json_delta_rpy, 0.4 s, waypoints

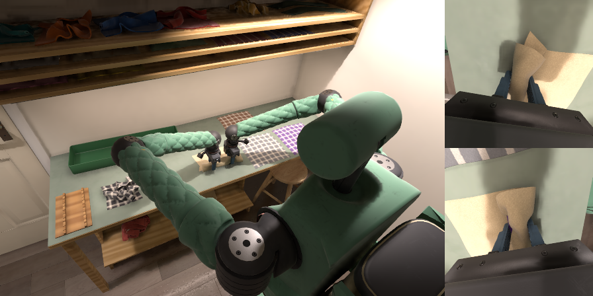R 740 -186 16, 0 0 -100, -100 9 0, 33. L 752 -66 14, 1 0 -100, 100 -9 1, 32. Base. Camera -77 426 1045, 61 -41 -68, -52 -85 4

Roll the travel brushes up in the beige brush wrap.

{"right": {"position": {"x": 0.2, "y": 0.0, "z": 0.0}, "rotation": {"roll": 0.1, "pitch": 0.3, "yaw": 0.1}}, "left": {"position": {"x": 0.0, "y": 0.4, "z": 0.5}, "rotation": {"roll": 0.0, "pitch": 0.3, "yaw": 0.2}}}
